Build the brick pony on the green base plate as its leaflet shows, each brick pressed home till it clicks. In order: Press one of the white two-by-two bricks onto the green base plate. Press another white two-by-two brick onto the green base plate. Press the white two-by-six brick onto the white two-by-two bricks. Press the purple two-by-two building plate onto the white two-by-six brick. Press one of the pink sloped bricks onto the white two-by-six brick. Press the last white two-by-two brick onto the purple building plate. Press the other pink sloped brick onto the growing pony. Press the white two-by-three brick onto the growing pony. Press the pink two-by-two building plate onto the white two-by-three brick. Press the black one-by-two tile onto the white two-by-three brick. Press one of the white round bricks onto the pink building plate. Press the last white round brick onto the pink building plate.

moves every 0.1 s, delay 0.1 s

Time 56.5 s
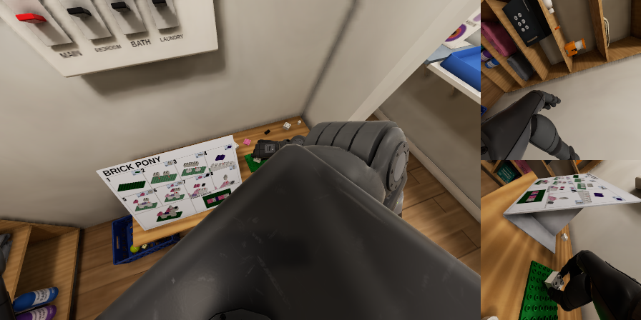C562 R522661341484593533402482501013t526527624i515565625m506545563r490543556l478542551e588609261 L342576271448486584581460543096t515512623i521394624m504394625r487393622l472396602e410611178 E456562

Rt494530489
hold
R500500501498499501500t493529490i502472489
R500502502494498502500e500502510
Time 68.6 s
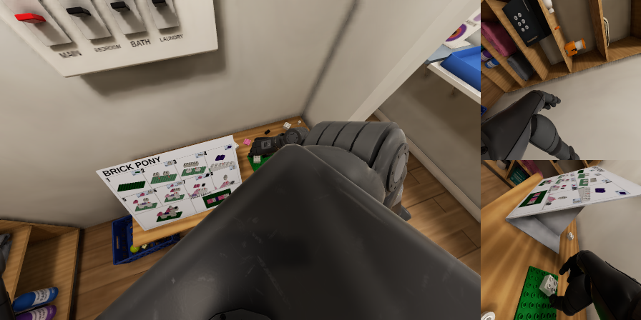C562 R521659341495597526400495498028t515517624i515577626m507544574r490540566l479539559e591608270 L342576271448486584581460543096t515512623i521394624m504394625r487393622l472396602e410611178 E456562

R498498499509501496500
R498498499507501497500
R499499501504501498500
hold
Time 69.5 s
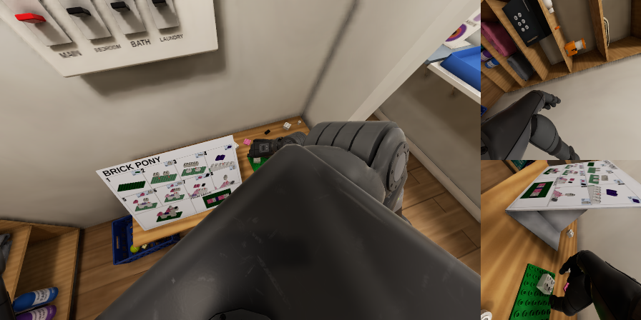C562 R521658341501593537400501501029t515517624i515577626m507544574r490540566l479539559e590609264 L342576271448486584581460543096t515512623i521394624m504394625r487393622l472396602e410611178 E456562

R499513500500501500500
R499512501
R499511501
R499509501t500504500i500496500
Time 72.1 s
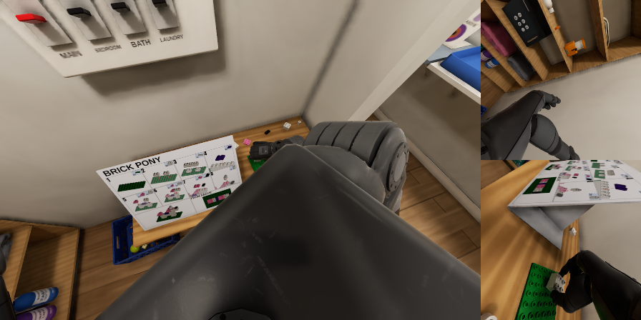C562 R521662341501593537400500502015t515526624i515566625m507544563r490541557l478541551e588610263 L342576271448486584581460543096t515512623i521394624m504394625r487393622l472396602e410611178 E456562

R507496501500482500500
R510500502500476500500e525481531
R509503502500478500500
R506504501499484501500
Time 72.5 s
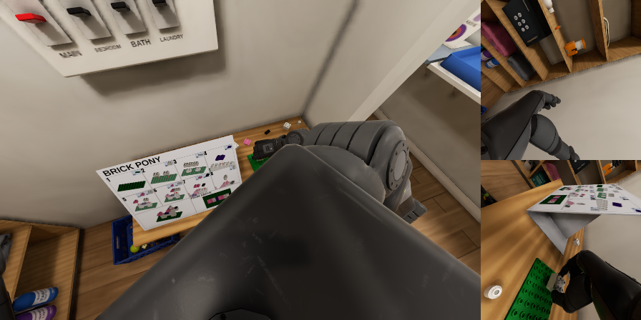C562 R524660341491593537403501475015t515526624i515566625m507545563r490543556l478542551e597603272 L342576271448486584581460543096t515512623i521394624m504394625r487393622l472396602e410610178 E456562

R502502500499491500500
R500500500
R499499501500499500500
hold
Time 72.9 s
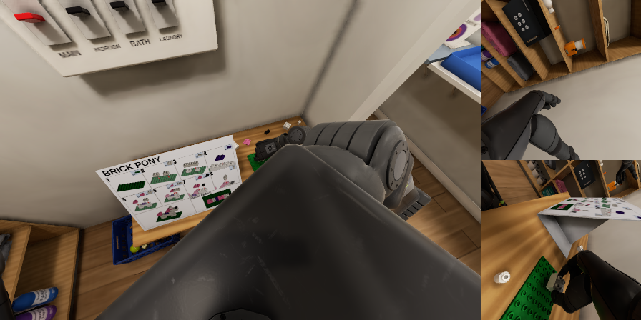C562 R525660340487593535407500464015t515526624i515566625m507545563r490543556l478542551e599600277 L342576271448486584581460543096t515512623i521394624m504394625r487393622l472396602e410610178 E456562

hold
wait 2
R500504500500501500500
R500508499
R500509499
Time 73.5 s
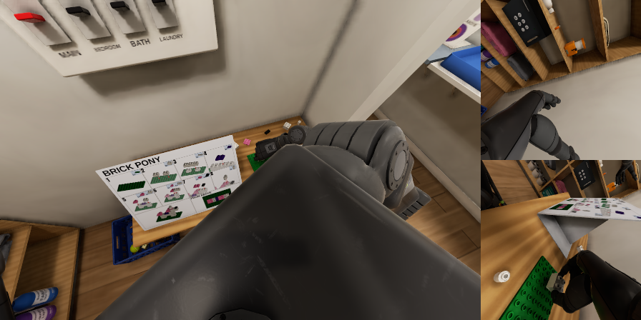C562 R525661341486593535407500464015t515526624i515566625m507545563r490543556l478542551e599601277 L342576271448486584581460543096t515512623i521394624m504394625r487393622l472396602e410610178 E456562

R500508500
R500507500
R499505500
R499503501
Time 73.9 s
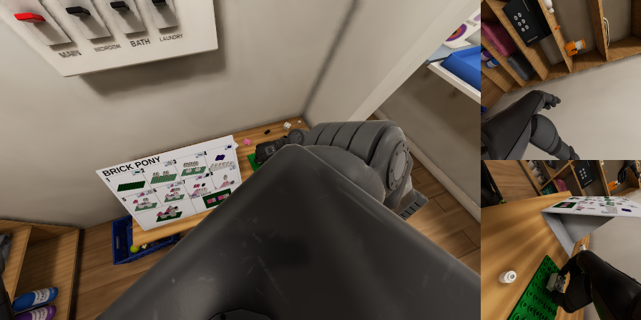C562 R525665340487593535407500464015t515526624i515566625m507545563r490543556l478542551e598602276 L342576271448486584581460543096t515512623i521394624m504394625r487393622l472396602e410610178 E456562

R500503501
R500504500
R500506500
R500507501
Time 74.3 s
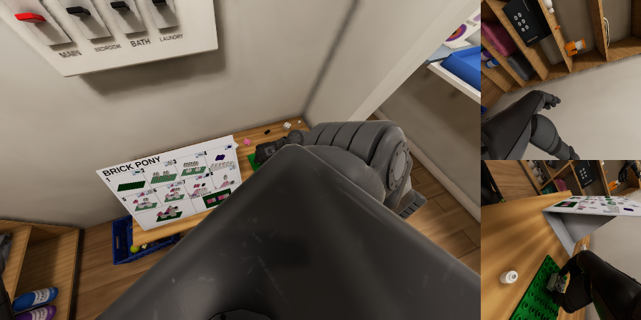C562 R525666340486593535407500464015t515526624i515566625m507545563r490543556l478542551e598602276 L342576271448486584581460543096t515512623i521394624m504394625r487393622l472396602e410610178 E456562

R501509501
R501510501
R501511501
hold
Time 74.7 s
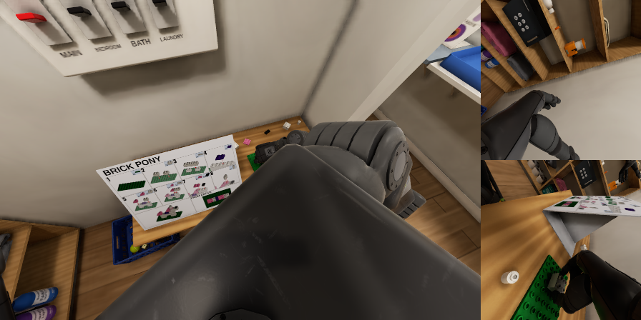C562 R525666341486592536407500465015t513526623i515566625m507545563r490543556l478542551e598602277 L342576271448486584581460543096t515512623i521394624m504394625r487393622l472396602e410611179 E456562

Rt505523494
hold
hold
R502509501
R502510500t504524493
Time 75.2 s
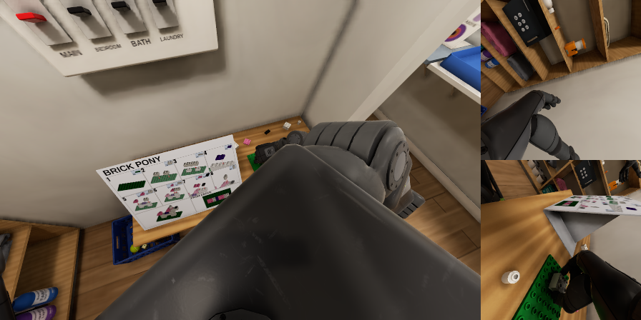C562 R525667341486592536407499465015t513526624i515566625m507545563r490543556l478542551e598602277 L342576271448486584581460543096t515512623i521394624m504394625r487393622l472396602e410611179 E456562

hold
R502510501
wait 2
R502506501
R502502501
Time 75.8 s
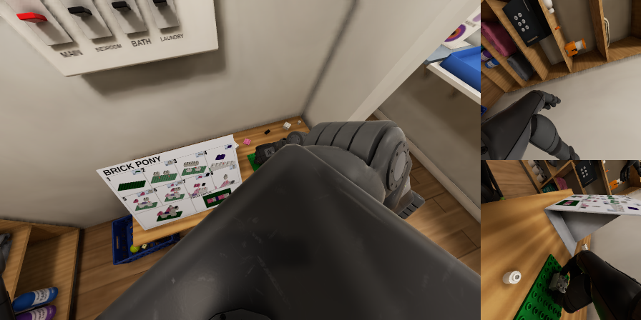C562 R525668341487592536406500465015t512526624i515567625m507545563r490543556l478542551e598603277 L342576271448486584581460543096t515512623i521394624m504394625r487393622l472396602e410611179 E456562

R502499501
R501496500
R500493500
R499491500
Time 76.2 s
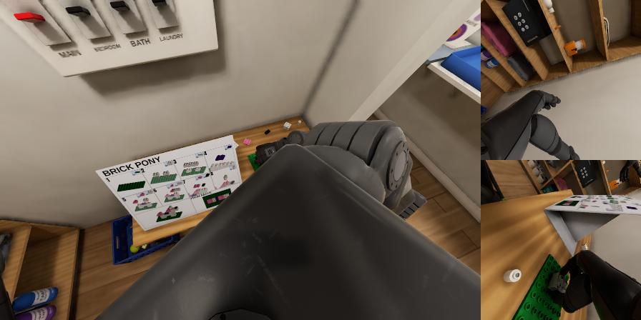C562 R526667340487593535406500465015t514526624i515567625m507545563r490543556l478542551e598602276 L342576271448487584581460543096t515512623i521394624m504394625r487393622l472396602e410610178 E456562

R498494501
R497497501
R497499501
R498500501
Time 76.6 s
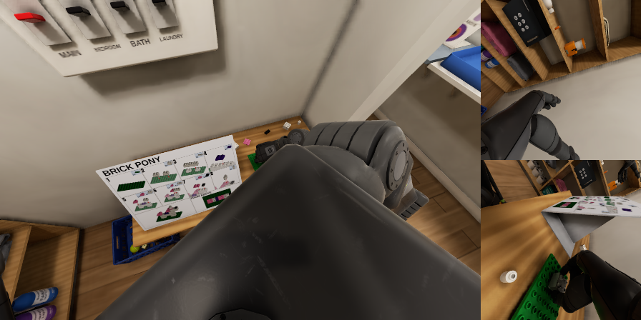C562 R525665340487593535407500465015t514526624i515567625m507545563r490543556l478542551e598601277 L342576271448486584581460543096t515512623i521394624m504394625r487393622l472396602e410610178 E456562

R499501501
R500502501t502523493
R499503500
R499503500
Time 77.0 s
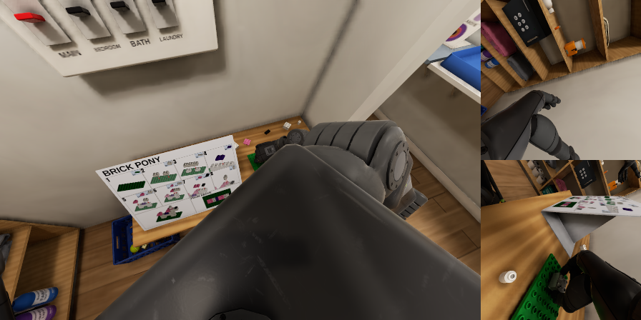C562 R525665340486593535407500464015t514526624i515567625m507545563r490543556l478542551e598602277 L342576271448486584581460543096t515512623i521394624m504394625r487393622l472396602e410610178 E456562

R499504500
R500504500
R500504500
R500504501
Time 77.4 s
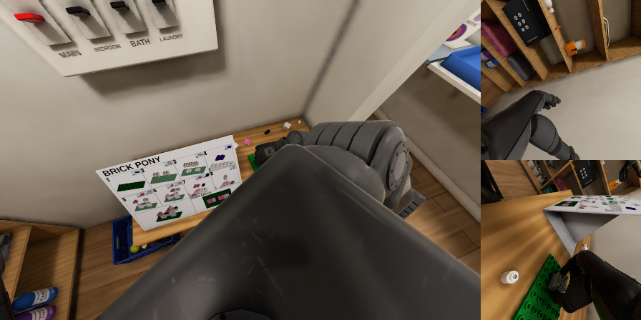C562 R525667340487593535407500464015t514526624i515567625m507545563r490543556l478542551e598602276 L342576271448486584581460543096t515512623i521394624m504394625r487393622l472396602e410610178 E456562

R500505501
R500506501
R500506501
hold
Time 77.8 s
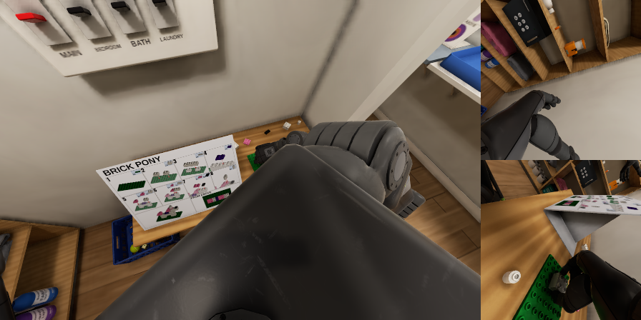C562 R525667341487593535406500465015t513526624i515567625m507545563r490543556l478542551e598602277 L342576271448486584581460543096t515512623i521394624m504394625r487393622l472396602e410611179 E456562

hold
Rt501512497i502487496
R500505501t499500500i500499500
R500503501t500499500i500501500
R500502500t500498500i500502500
Rt500498500i500503500
R500501500t500497500i500503500
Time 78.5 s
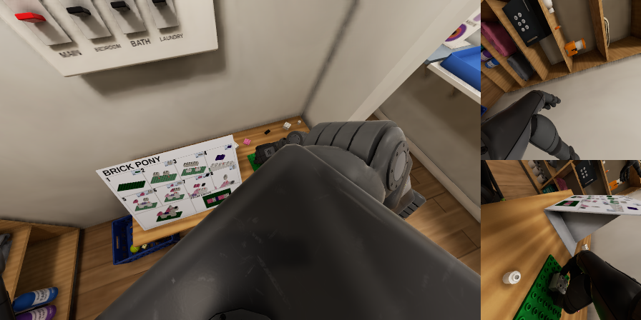C562 R525667340487593535406500465018t512524624i515568625m507545563r490543556l478542551e598602276 L342576271448486584581460543096t515512623i521394624m504394625r487393622l472396602e410611179 E456562

R500500500500500500500t502493500i501509500m500499504r500500503l500499503
R499499500t503493500i501510500m500499506r500499504
R499492500t502496501i501510501r500498507l501498506
R499485501i500504501m499500506l500499503
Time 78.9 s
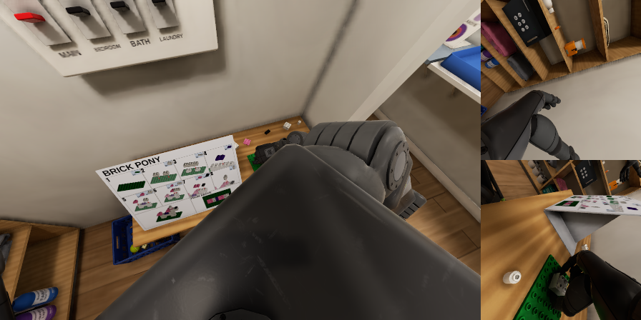C562 R525667340486593535406500465028t514518624i515577625m507544567r490542559l478541553e598602276 L342576271448486584581460543096t515512623i521394624m504394625r487393622l472396602e410610178 E456562

R500483502i499499500m499500506r500500504l501498503e503496500
R500485502i499497500r500500502l501499503
Ri500497500m500500503r500500502
R499497501i500498500
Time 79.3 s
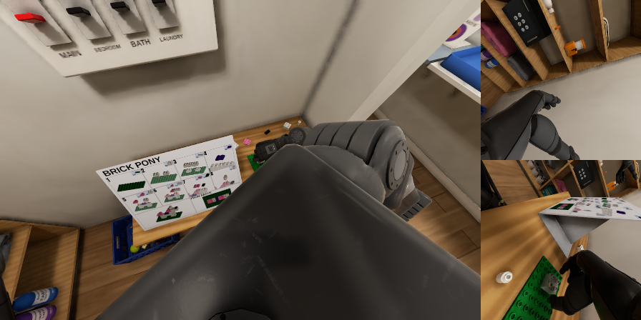C562 R525661340486593535406500465028t514517625i515577626m506544573r490541564l479539558e599601276 L342576271448486584581460543096t515512623i521394624m504394625r487393622l472396602e410610178 E456562

Rr500500502l500500501
Rt501506500i500494500
R500500501
Ri500494500
Rt500505500i500494500
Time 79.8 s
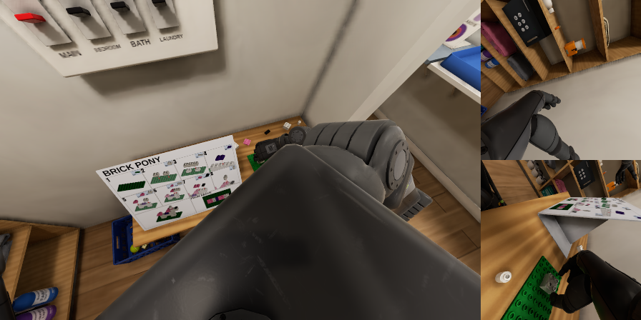C562 R525661340486593535406500465021t515522625i515572626m506544574r490541566l479539559e599600276 L342576271448486584581460543096t515512623i521394624m504394625r487393622l472396602e410611178 E456562

Rt500505500i500494500
Rt500505500i500494500
Rt500506500i500493500
Rt499505500i500493500
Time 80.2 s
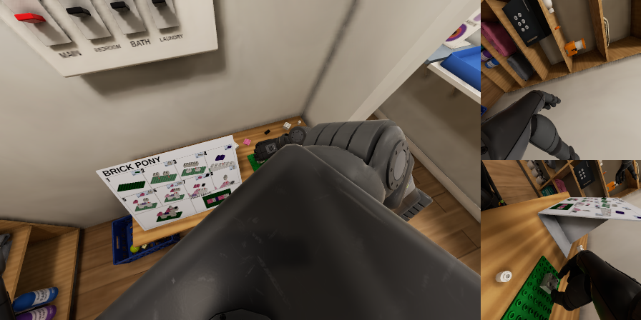C562 R525661340486593535406500465013t515527625i515566626m506544574r490541566l479539559e599600276 L342576271448486584581460543096t515512623i521394624m504394625r487393622l472396602e410611178 E456562

Rt500505500i501493500
Rt500506500i501495500
Rt500506500
Rt500504499i500495499r500500499
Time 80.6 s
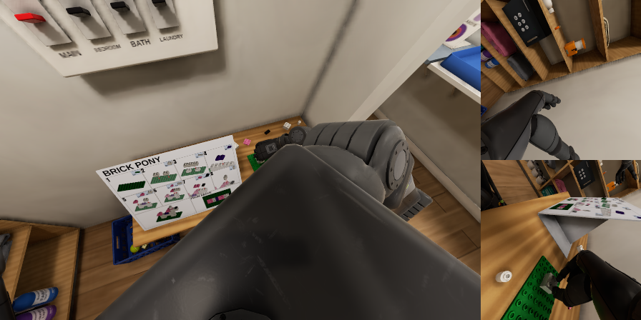C562 R525661340486593535406500465003t515533625i516558626m506544574r490541566l479539559e599600276 L342576271448486584581460543096t515512623i521394624m504394625r487393622l472396602e410611178 E456562

Ri500499499r500499500
Rt500501500
Ri500502500
R499500501
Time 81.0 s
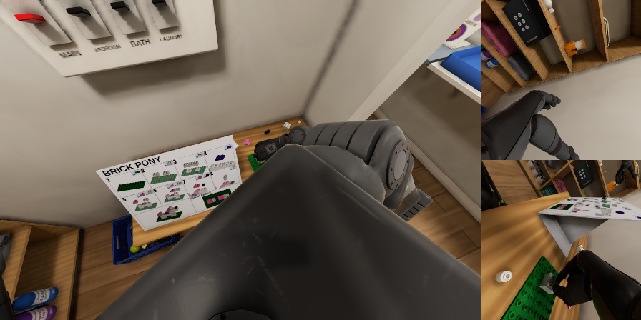C562 R525661340486593535406500465000t515537624i516555625m506544574r490540566l479539559e599600276 L342576271448486584581460543096t515512623i521394624m504394625r487393622l472396602e410611178 E456562

R499501501
hold
hold
R499500500
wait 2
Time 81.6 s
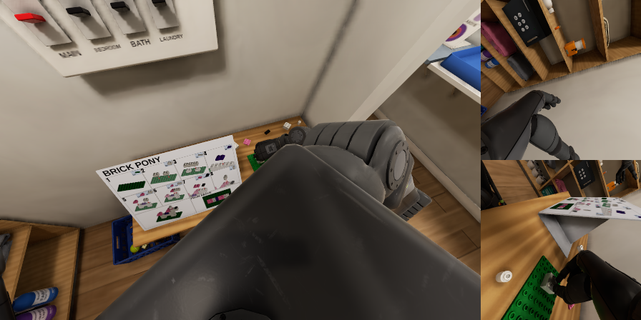C562 R525661341486593535406500465000t515537625i516556625m506544574r490540566l479539559e599600276 L342576271448486584581460543096t515512623i521394624m504394625r487393622l472396602e410611178 E456562

R500501501
R500503501
R499505500
R499506500
R500506501
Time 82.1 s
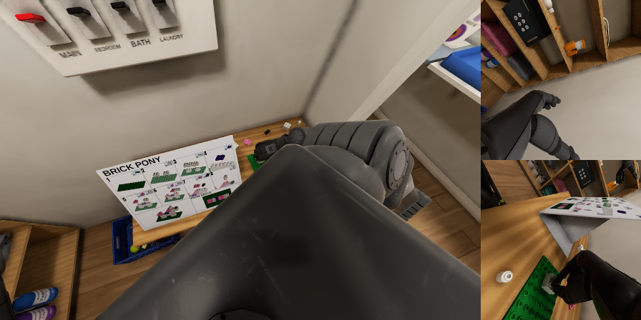C562 R525662341486593535407500465000t515537625i516556625m506544574r490540566l479539559e599601276 L342576271448486584581460543096t515512623i521394624m504394625r487393622l472396602e410611178 E456562

R501508501
R501509500
R501510501t501501499
R502511501i499502501
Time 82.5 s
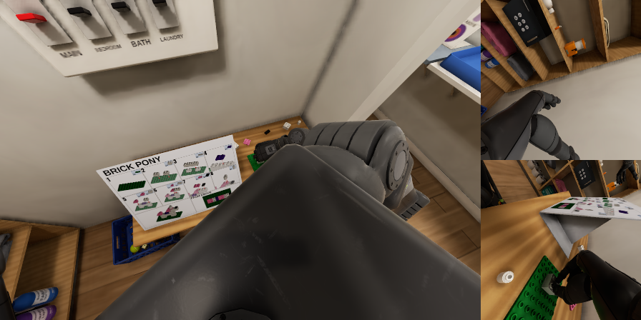C562 R525663341486592536407499464000t514536625i516555625m506544574r490540566l479539559e599601277 L342576271448486584581460543096t515512623i521394624m504394625r487393622l472396602e410611179 E456562

R502511501i499503502
Rt501503499i499503501
Rt501507498i500499499m500500499r500501498l500501499
Ri500499499m500500497r500500497l501500498
R502510501l501500497
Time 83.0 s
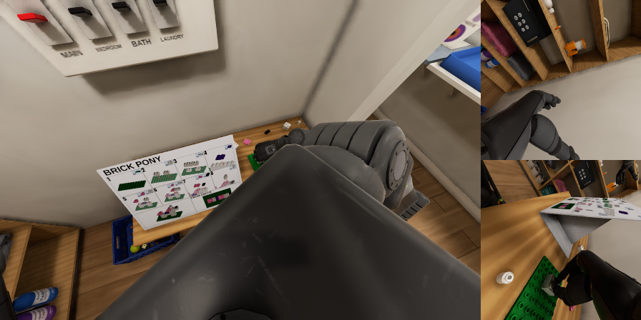C562 R525663341485592536407499464000t514536624i516554625m506544574r490540566l479539559e599601277 L342576271448486584581460543096t515512623i521394624m504394625r487393622l472396602e410611179 E456562

R501508501t502508498i501496499m500500497r500500497l501500497
R501506500m500500497r500500497
R500504500m500500497l500501498
R500502500t501507498i500497499l500500499
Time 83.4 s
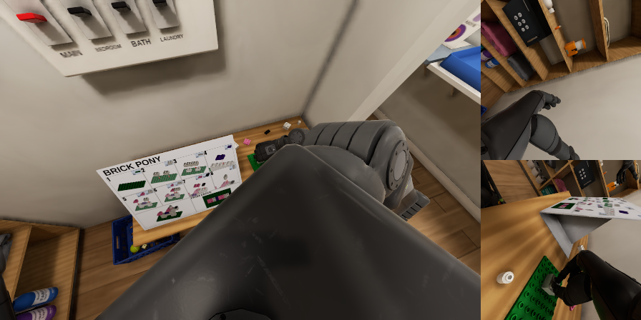C562 R525663341486592536407499465000t514537624i516554624m506544571r490540562l479539556e599601276 L342576271448486584581460543096t515512623i521394624m504394625r487393622l472396602e410611179 E456562

R499500499t501503499i500501500m500500501r500500502l500500502
R499497499t500498500i499505501m500500502l500500503
R499494500t500496501i499506502m500501503l500500503
R500490502t500491501i498509501m500500502r500500502
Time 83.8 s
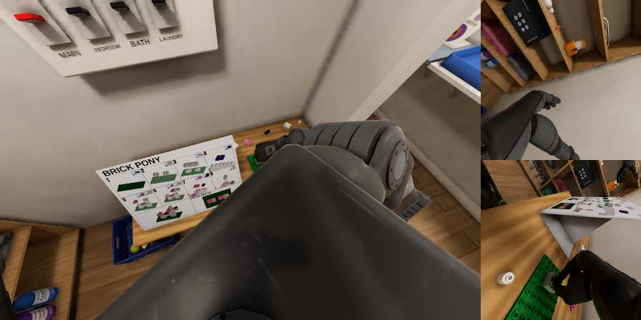C562 R525663340486593535406500465000t515539623i517554624m506544570r490540563l479539557e599601276 L342576271448486584581460543096t515512623i521394624m504394625r487393622l472396602e410610178 E456562

R502488504499501500500t501487501i499513501m500500502r500500502l500500502
R509488512497506499500t500484500i499516500
R520491525493512498500t500485500i500515500m500500501r500500502
R529494536490519498500m500499501
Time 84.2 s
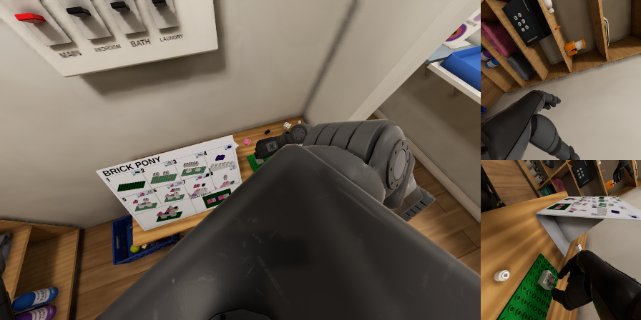C562 R527658342488593534405500468015t515526625i515568626m506544573r490540565l479539559e600599277 L342576271448486584581460543096t515512623i521394624m504394625r487393622l472396602e410611178 E456562

R534495542488525498500i500504500
R532496540487528498500m500499501
R527496535486529499500
R522497529486531500500e494505511
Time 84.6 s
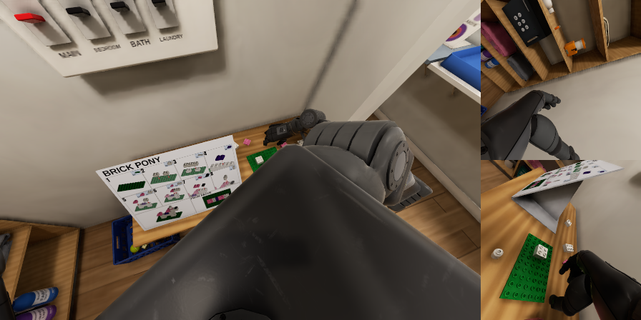C562 R541656357499598520400499501029t515517624i515577625m506543574r490540566l479539559e601598284 L342576271448486584581460543096t515512623i521394624m504394625r487393622l472396602e409610178 E456562

R517499523487532501500
R513500517488532502500
R510500514489531502500
R509500513490532503500
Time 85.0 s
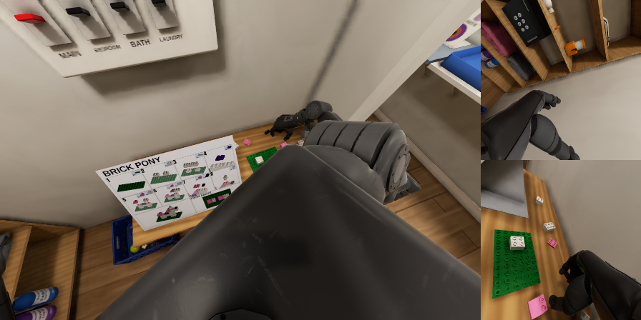C562 R549656366501600499410502545029t515516624i515577625m506543574r490540566l479539559e598600287 L342576271448486584581460543096t515512623i521394624m504394625r487393622l472396602e410611178 E456562

R509500513492533505500
R508499513493532506500
R509498514494532506500
R509498515496533506500
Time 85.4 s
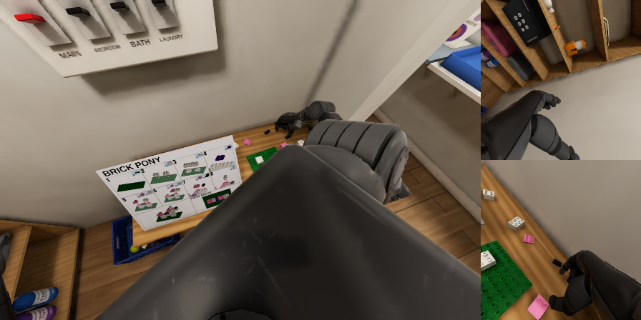C562 R553656371491599487440505580029t515516624i515577625m506543574r490540566l479539559e595604286 L342576271448486584581460543096t515512623i521394624m504394625r487393622l472396602e410611178 E456562

R510497516498533507500
R511497517499533507500
R512496518500533506500
R512497520501533505500
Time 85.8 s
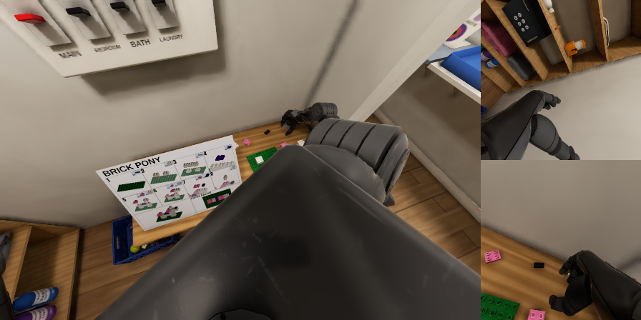C562 R557655378475596491483505599029t515516624i515577625m506543574r490540566l479539559e589610283 L342576271448486584581460543096t515512623i521394624m504394625r487393622l472396602e410611178 E456562

R512497521502533505500
R511499521503533504500
R511501521504532503500
R509504518503527502500
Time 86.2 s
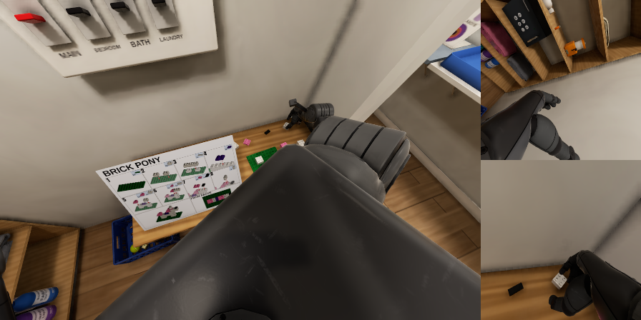C562 R562654386467594505525503597029t515516624i515577625m506543574r490540566l479539559e577618282 L342576271448486584581460543096t515512623i521394624m504394625r487393622l472396602e410611178 E456562

R507508513502519501500
R504509507501511500500
R501505503
hold
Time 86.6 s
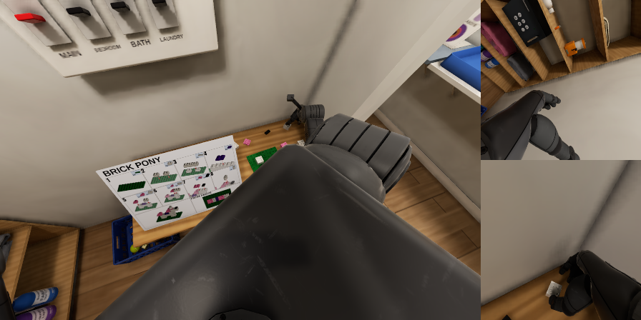C562 R566657393469593520557501582029t515516624i515577625m506543574r490540566l479539559e566623285 L342576271448487584581460543096t515512623i521394624m504394625r487393622l472396602e410611178 E456562

hold
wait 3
R500499501
hold
hold
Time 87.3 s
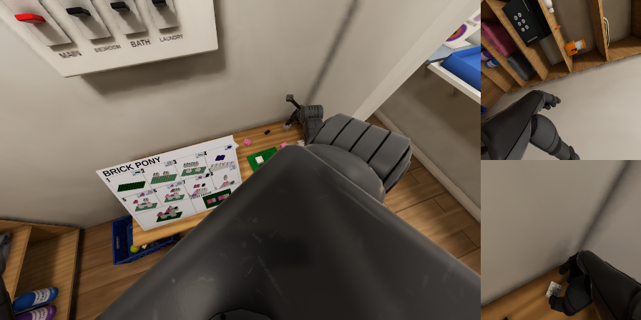C562 R566657394469593521558501582029t515516624i515577625m506543574r490540566l479539559e566623285 L342576271448486584581460543096t515512623i521394624m504394625r487393622l472396602e410611178 E456562

R499499500
hold
R499504500501501500500
R499513499
R498518499501501500500
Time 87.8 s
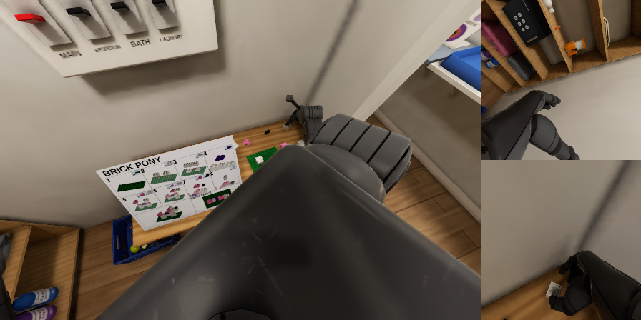C562 R566658394469593522558500581029t515516624i515577625m506543574r490540566l479539559e566623285 L342576271448486584581460543096t515512623i521394624m504394625r487393622l472396602e410611178 E456562

R499518500
R499516501
R499514500
R499509500t500506500i500495500
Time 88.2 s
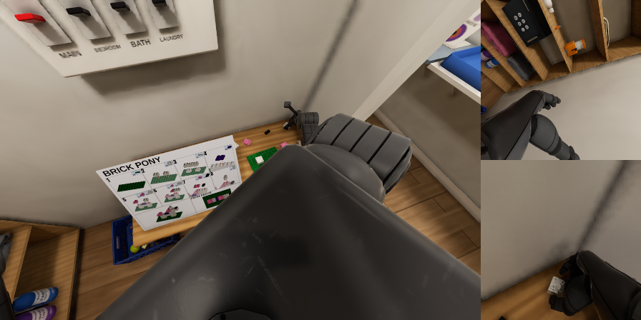C562 R566666394469593522559500581029t515516624i515577625m506543574r490540566l479539559e563624284 L342576271448486584581460543096t515512623i521394624m504394625r487393622l472396602e410611178 E456562

hold
Ri500495500
R500500500t500504500i500495500
Rt500504500i500495500
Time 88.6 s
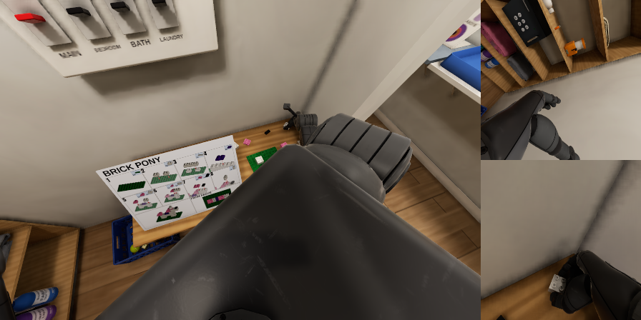C562 R566668394470593523559500581021t515522624i515572625m506543574r490540566l479539559e563624284 L342576271448486584581460543096t515512623i521394624m504394625r487393622l472396602e410611178 E456562

Rt500504500i500495500
Rt500504500i500495500
Rt500505499i500495499r500500499
Rt501514497i502486496m500500498r500500498l500500498
Rt502522493i503478492m500500497r500500497
Rt502524492i503477491m500500497r500500497l501500497
